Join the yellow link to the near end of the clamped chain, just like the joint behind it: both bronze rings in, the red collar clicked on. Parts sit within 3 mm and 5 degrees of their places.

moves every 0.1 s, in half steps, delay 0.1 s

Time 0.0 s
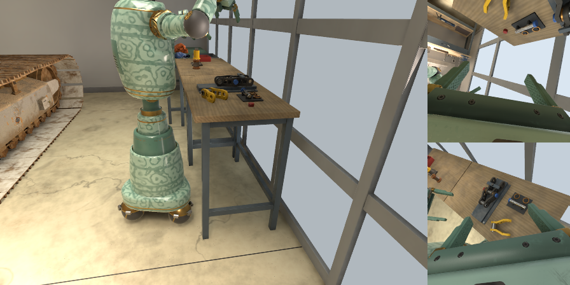C526 R516499591532568565581515444110e482504498 L482526654555552435575503566110e420530745

hold
B502505496
B507515487
B512524478
B513526477
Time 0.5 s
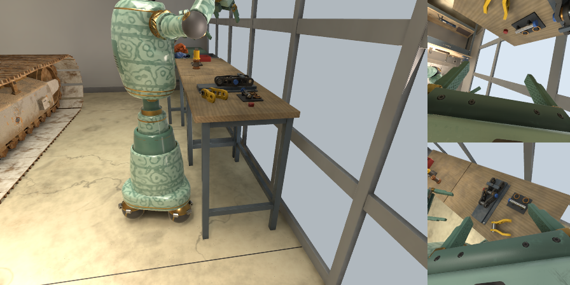C526 R515499592534568565580515442110e481504500 L483526655554552434577503564110e422530747

B509518485
hold
R497500488
hold
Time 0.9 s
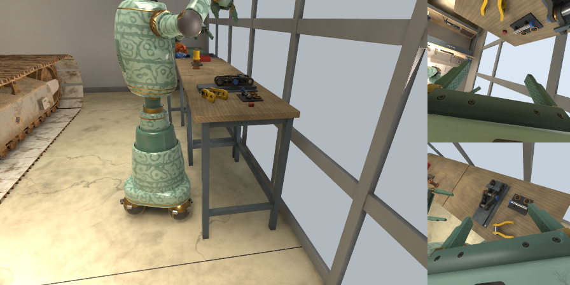C526 R514499596536568563578515439110e476504505 L485526660551552432579503561110e428530755

hold
hold
hold
L498498496
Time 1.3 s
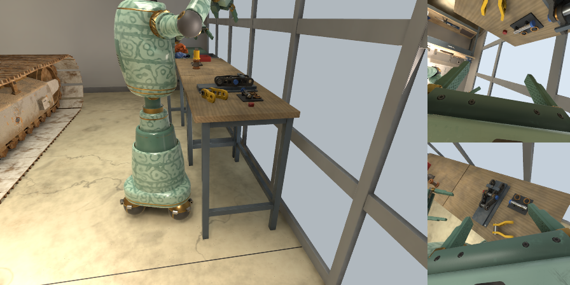C526 R514499596536569563578515439110e476504505 L485526660551552432579503561110e428530755

hold
hold
R502502502500500500460 L500500500
R510518505498502498460 L508502492
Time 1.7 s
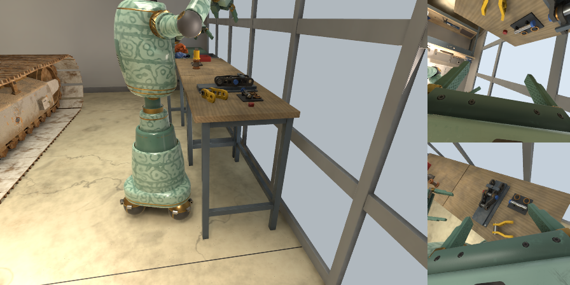C526 R514499596536568563578515439110e476504505 L485526660551552432579503561110e428530755

R523540509498502498460 L517504483500498500500
R539564516498504498479 L527508476502498502500
R549578521498504496500 L533510472502498502500
R549582523496504496500e508518504 L534510470
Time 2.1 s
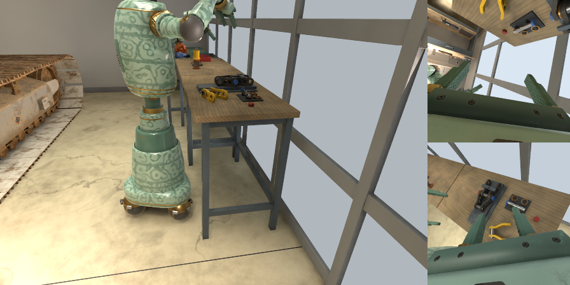C526 R522512599539569561577513437053e478509506 L490528655551553433578503562110e435531750

R547580521e515522511 L532508468500498500500
R549582523498502496500e523542519 L534510468500496500500
R553590525498502496500e530562528 L536510466
R560596527496504496500 L540512466502498502500
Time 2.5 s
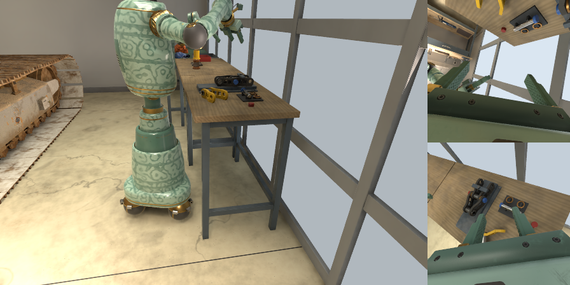C526 R532530604541569559576510436053e482518510 L498530648552553434577503564110e443533743

R560600527496504496500 L540512464502498502500
R560602527498504496500 L540510462
R560604527498504496500 L540510462500498500500
R560604527496504496500 L540510464500496500500
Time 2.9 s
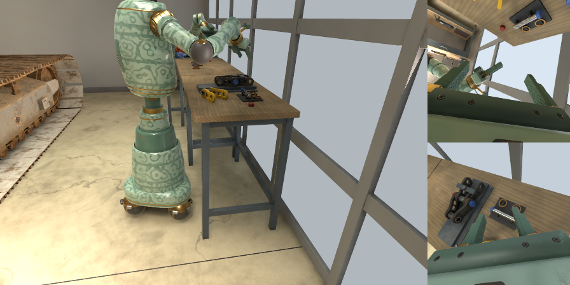C526 R545552609544570557575507434053e487532518 L507533640553555435576504564110e452534735

R560604527496504496500 L540512464
R560602527496504496500 L538512464500498500500e526510457
R557602525496504496500 L538512464502498500500e526510457
R555598523496504496500 L536510468502498500500e522506459
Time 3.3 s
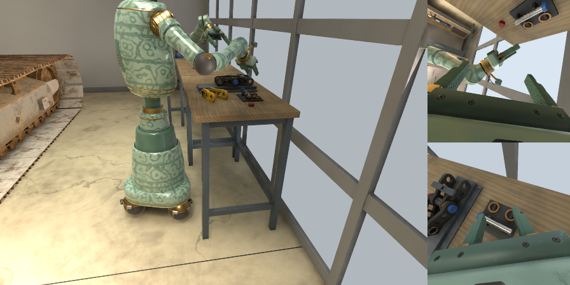C526 R557574615546571554574503432053e490545528 L515536633553555436575504566110e457536726

R549592521498504496500 L533508472500496500500
R537576516498504496500 L523506479
R523558509496504498500 L513504485500498500500
R510530503 L506500494
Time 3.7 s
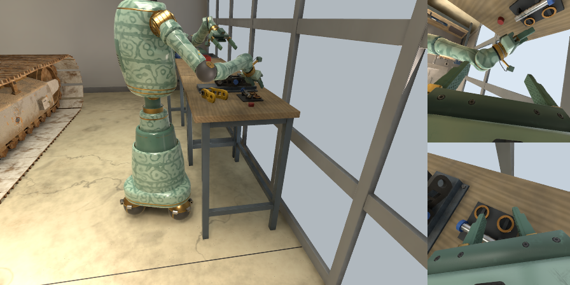C526 R565591618549571551572501431053e490553537 L521538628554556437574504567110e461536720

R502510502500502498500
hold
hold
hold
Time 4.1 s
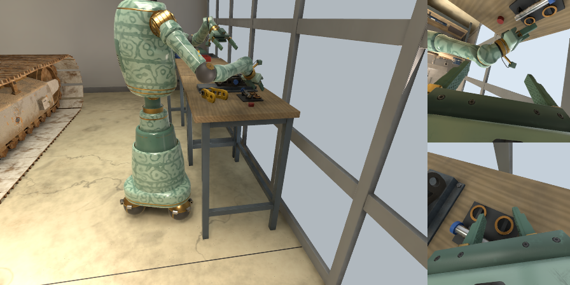C526 R566592618550571551571500430053e490554538 L521538628555556437574504567110e461536720

hold
R500498500
hold
R500498498
hold
R500498500
hold
R498504498
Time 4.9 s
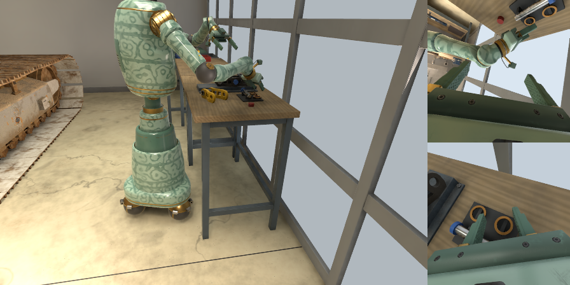C526 R566592618550571551571500430053e490554538 L521538628555556437574504567110e461536720

R493516490
R493528488
R496532492
R498530498
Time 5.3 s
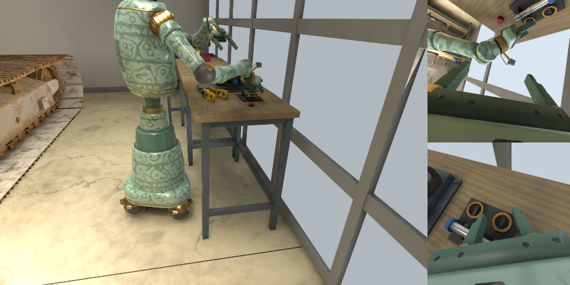C526 R565596617550571551572500430053e489555537 L521538628554556437574504567110e461536720

R498530500
R498522500
R500510500
hold
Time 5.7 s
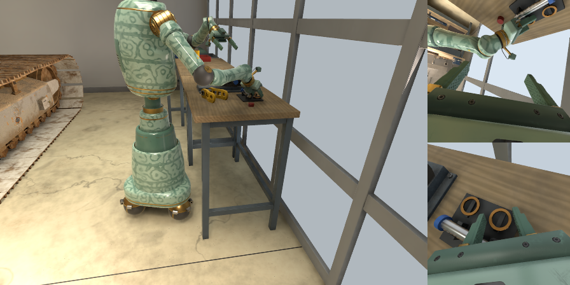C526 R565602617550571551571500430053e487557538 L521538628555556437574504567110e461536720

hold
R498498500500500500460 L500500500500500500460
R498498500500500500460 L500500500500500500460
R500500500500500500460 L498498500500500500460
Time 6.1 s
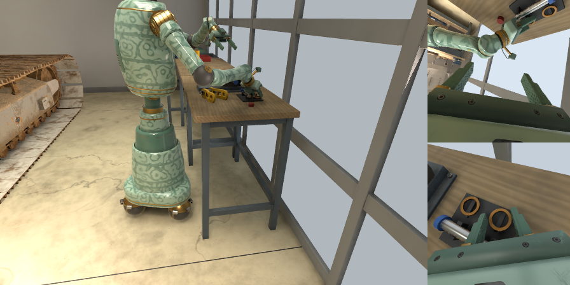C526 R565601617549571551572500430043e487557538 L521538628554556437574504567070e461536720

R500500500500500500490 L498498500500500500483
R498496498500500502490 L500500500
R498476496502502504490 L506504502502496502500
R495452488506506508500 L514512503504492504500
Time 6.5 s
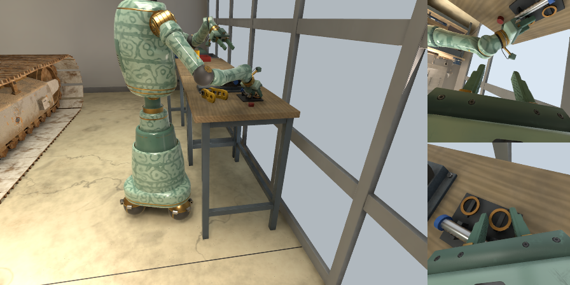C526 R565600616549571551571501430043e487556538 L522538628555556438573504568053e461536720

R484434465513512517500 L538532506506488506500
R475428441517518525500 L563554509506482508500
R468430422520520527500 L581572512506478508500
R463434414520520529500 L589582513508478508500
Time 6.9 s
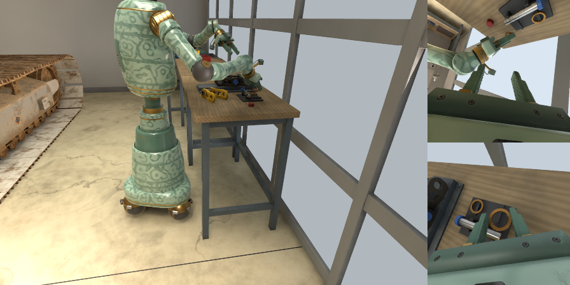C526 R560585605544572553560520423043e485548526 L534549630558562447564504576053e463537714

R461438410520520529500 L589586513508480508500
R461442412518520529500 L587590513508480506500
R463450416516520529500e456430438 L581594514506478504500
R466454422516520529500e457434448 L575598514506478504500
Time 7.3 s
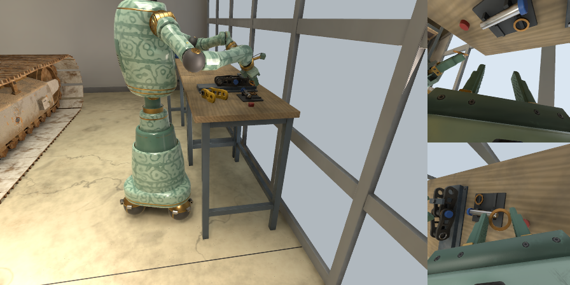C526 R553574589539573556545538419043e478537514 L550565632561567458554503584053e465538706

R472464437513518525500e464448462 L561598513506482504500
R479472453511514521500e475468477 L545594510506484504500
R486484473509510516500e483486489 L526580507504488502500
R493492486505506510500e494496496 L512562503502492500500
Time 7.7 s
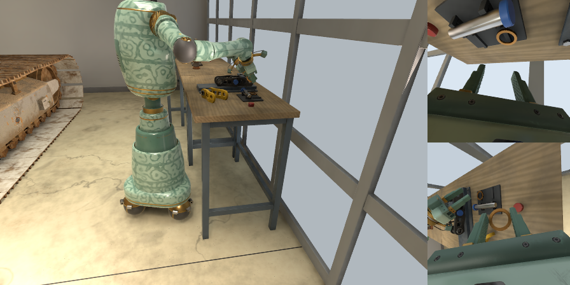C526 R548567577532574559526553419043e470526505 L562588634563571470543501590053e467540689

L502534502
hold
hold
hold
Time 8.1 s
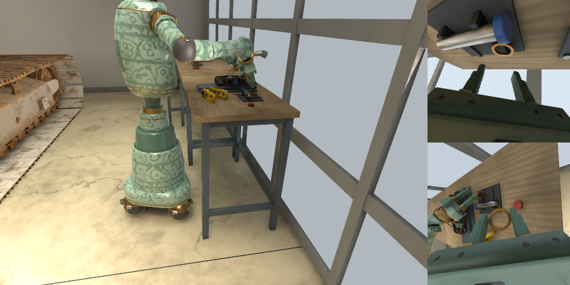C526 R548567577532574559524554419043e470526505 L563592635564571471541500591053e466541686

L500500500
hold
L498510500
L496530500
L496542500500500498500
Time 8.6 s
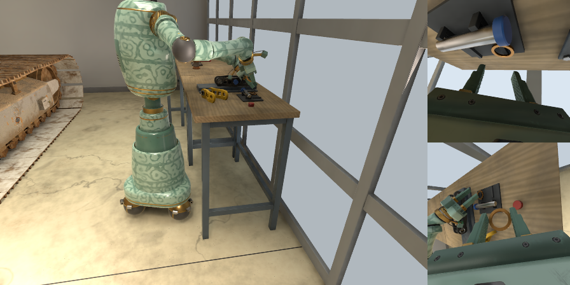C526 R548567577532574559524554419043e470526505 L562594634564571471541500591053e466541686

L498542500
L498532500
L498516500
hold
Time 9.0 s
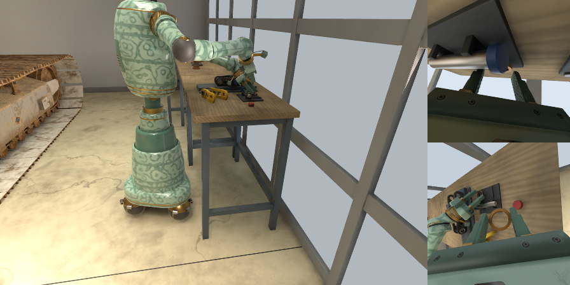C526 R548567577532574559524554419043e470526505 L562602635565570471541500591053e465543682

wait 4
L500496500
hold
hold
hold
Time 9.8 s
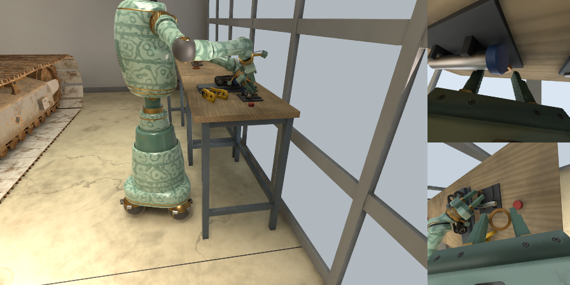C526 R548567577532574559524554419043e470526505 L562602634565570471541500591053e465543682

L498500500500500500460
L498500500500500500460
L500500500500500500460
L500500502500500500490
R498500500502502502500 L500488502500500500490
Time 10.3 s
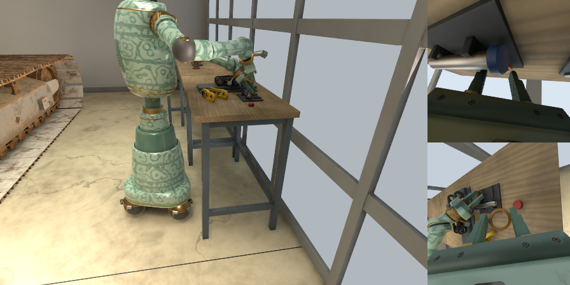C526 R548567577532574559524554419043e470526505 L562602634565570471541500591043e465543682

L498464500500500500490
R496498506502504508500 L494434504494496502500
R491494515507510516500 L489410511484488507500
R483492527511518525500 L477404523471478514500
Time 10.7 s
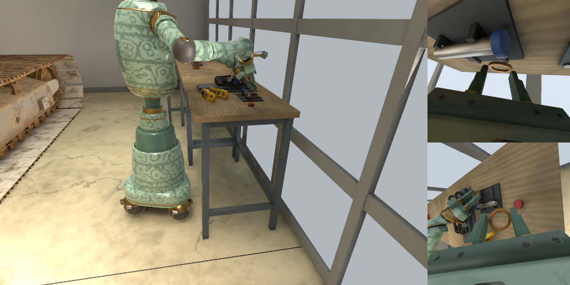C526 R548567577530575560520556420043e470526505 L561592635564570470539503592043e465543690

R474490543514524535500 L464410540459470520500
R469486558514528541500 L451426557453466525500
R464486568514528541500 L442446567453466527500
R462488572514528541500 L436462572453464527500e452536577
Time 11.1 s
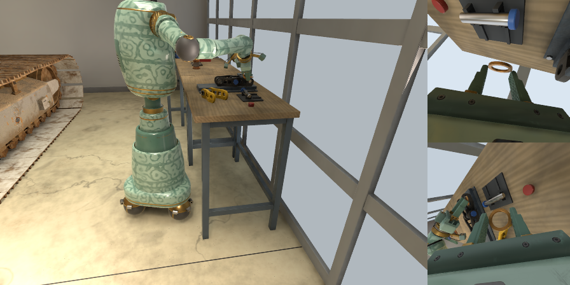C526 R542565587522575562489565425043e475525507 L553575644562570464516534593043e460546707

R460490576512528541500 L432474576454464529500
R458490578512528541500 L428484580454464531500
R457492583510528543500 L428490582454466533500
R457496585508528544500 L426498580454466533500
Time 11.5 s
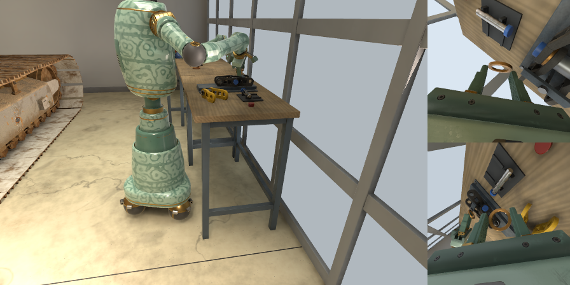C526 R534563603513575565454563437038e481535515 L539569661558569456483563576042e448553723

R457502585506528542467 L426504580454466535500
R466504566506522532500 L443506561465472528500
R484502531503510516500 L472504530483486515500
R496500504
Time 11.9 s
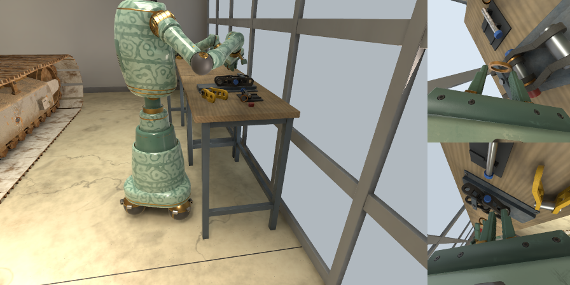C526 R526564619505574567429550450000e487543523 L526570675555567450455574550042e436555734

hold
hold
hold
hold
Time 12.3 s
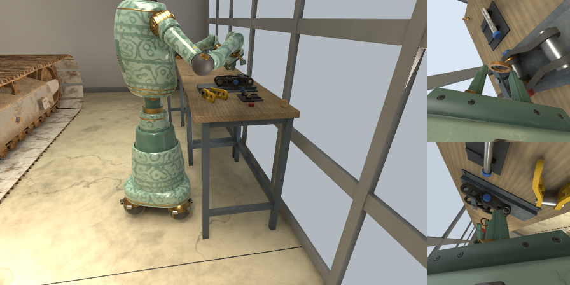C526 R526564619504574567429550450000e487543523 L526570675554567450454574549043e436555734

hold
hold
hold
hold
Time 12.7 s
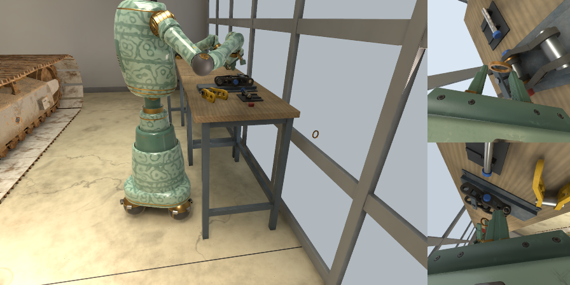C526 R526564619504574567429550450000e487542523 L526570675554567450454574549043e436555734

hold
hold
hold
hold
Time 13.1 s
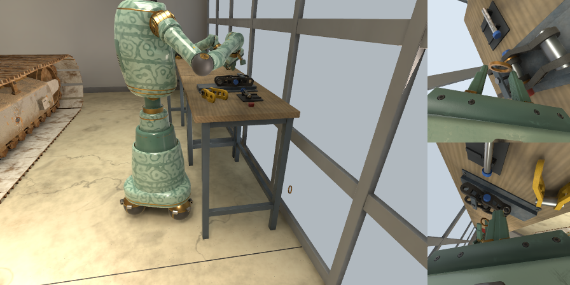C526 R526564619504574567429550450000e487542523 L526570675554567450454574549043e436555734

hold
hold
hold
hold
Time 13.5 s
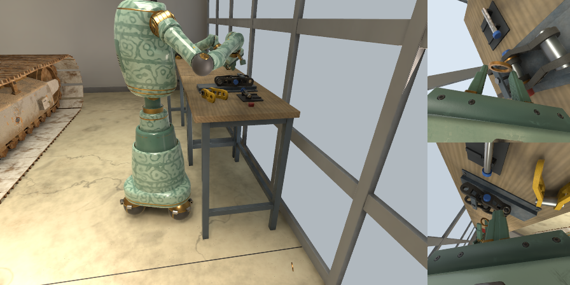C526 R526564619504574567429550450000e487542523 L526570675554567450454574549042e436555734

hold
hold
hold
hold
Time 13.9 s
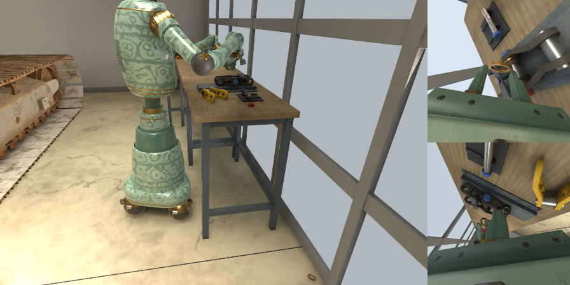C526 R526564619504574567429550450000e487542523 L526570675554567450454574549042e436555734

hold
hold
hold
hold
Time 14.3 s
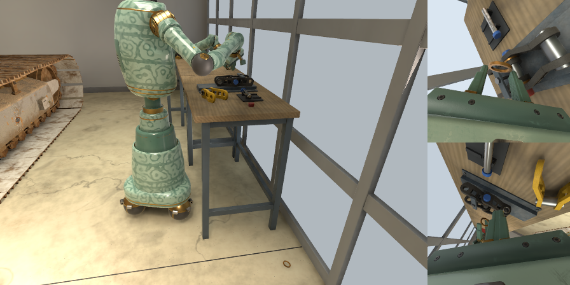C526 R526564619504574567429550450000e487542523 L526570675554567450454574549042e436555734

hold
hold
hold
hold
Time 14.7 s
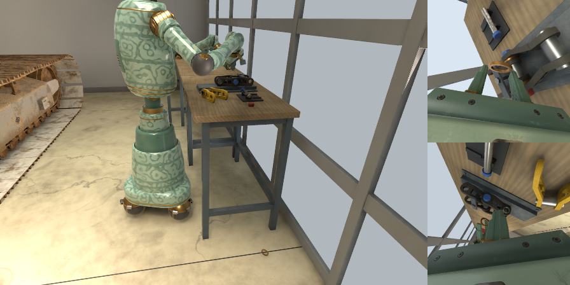C526 R526564619504574567429550450000e487542523 L526570675554567450454574549042e436555734

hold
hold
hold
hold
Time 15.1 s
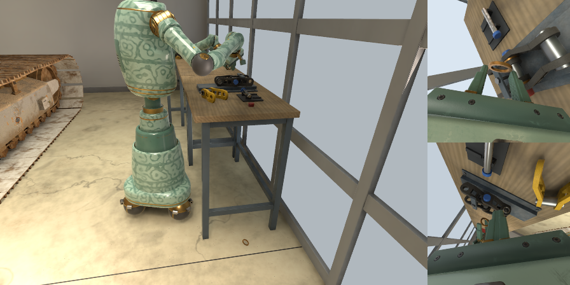C526 R526564619504574567429550450000e487542523 L526570675554567450454574549042e436555734

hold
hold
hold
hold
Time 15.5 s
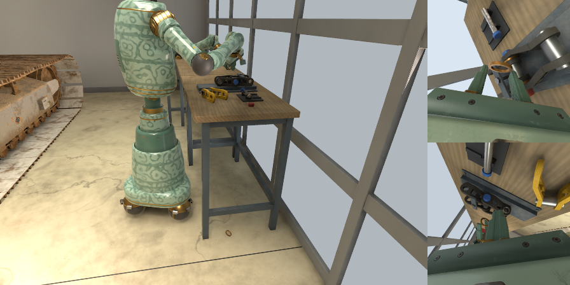C526 R526564619504574567429550450000e487542523 L526570675554567450454574549042e436555734

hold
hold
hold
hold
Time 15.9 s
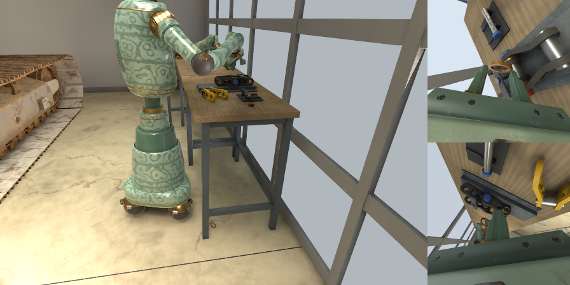C526 R526564619504574567429550450000e487542523 L526570675554567450454574549042e436555734

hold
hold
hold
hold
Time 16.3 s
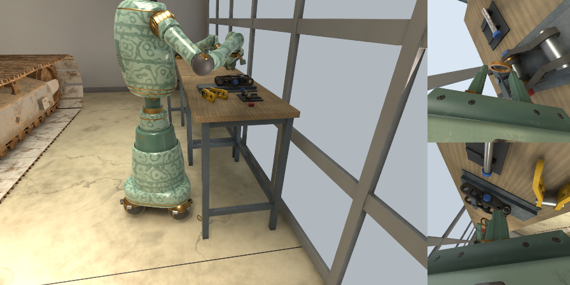C526 R526564619504574567429550450000e487542523 L526570675554567450454574549042e436555734

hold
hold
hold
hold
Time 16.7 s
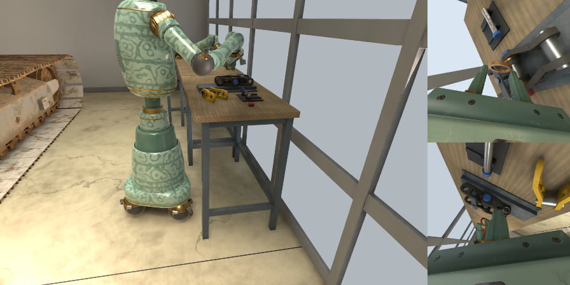C526 R526564619504574567429550450000e487542523 L526570675554567450454574549042e436555734

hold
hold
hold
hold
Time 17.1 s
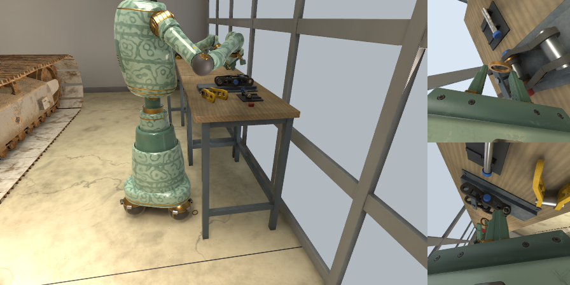C526 R526564619504574567429550450000e487542523 L526570675554567450454574549042e436555734

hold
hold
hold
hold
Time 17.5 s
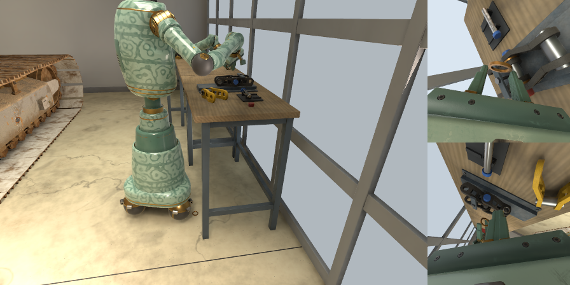C526 R526564619504574567429550450000e487542523 L526570675554567450454574549042e436555734

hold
R495494480494504504540 L494500504494496504500
R493490454486508509540 L490504509489490511500
R490494426483510511534 L483506515483486513500
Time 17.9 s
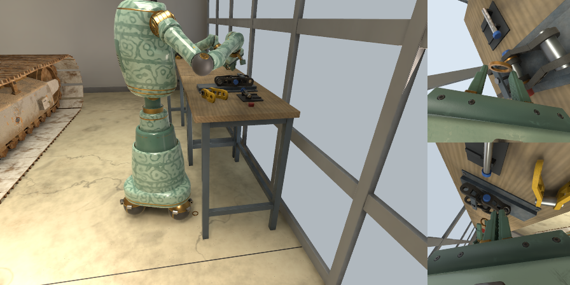C526 R526563616504576565427547450034e486539521 L525570676554567449451574546042e435555734

R487504405483512513500 L479510519483486515500
R484510391483512513500 L477512521483486515500
R484512391483512511500e452376437 L477512519485488515500
R487508419486508507500e476328457 L483508515489492511500
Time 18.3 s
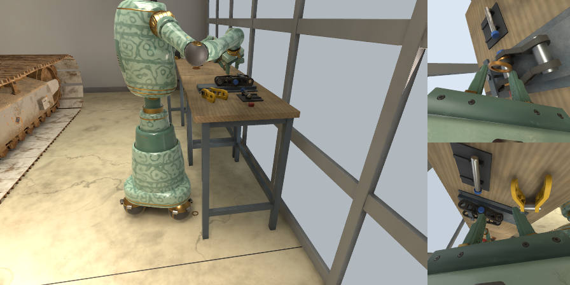C526 R523564595502584555420534451053e477520507 L521573679552566446439573531042e429556737

R491504448490504505500e500308494 L489506511492494506500
R496502466494504504500e503364510 L492506508494496504500
R497502474496502502500 L494502506496498502500
R498502470496502502500 L494500504498498502500
